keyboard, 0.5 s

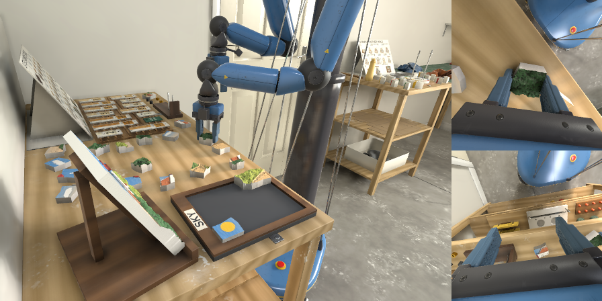R -23 275 1153, 0 100 0, 53 0 -85, 94. L -44 396 901, 0 100 0, 94 0 -34, 48. Base. Camera 416, 2 44 90, 100 -5 0

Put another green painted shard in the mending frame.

L> d5 r30 s9 e1 x10
